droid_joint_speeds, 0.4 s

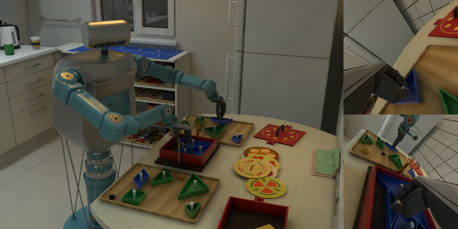R joints 76 6 -88 93 47 -54 28, 440 140 815, 3 4 -100, 43 90 5, 5, tips 15 36 124, 23 57 126, 7 55 125. L joints 6 67 -2 103 30 -95 98, 403 585 813, 0 0 -100, -6 -100 0, 4, tips 15 -36 124, 24 -55 125, 6 -56 125. Torso joints 245. Base. Camera 1395 -1309 1614, -54 77 -35, 82 57 -1

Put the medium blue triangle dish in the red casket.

[0.00, 0.00, 0.00, 0.00, 0.00, 0.00, 0.00, 0.90, -0.003, -0.016, 0.003, 0.002, 0.013, 0.003, 0.000, 0.013, 0.001, 0.02, 0.30, 0.34, 0.24, 0.40, -0.34, -0.08, 1.00, 0.000, 0.000, 0.000, 0.000, 0.000, 0.000, 0.000, 0.000, 0.000, 0.000, 0.000, 0.000, 0.000]
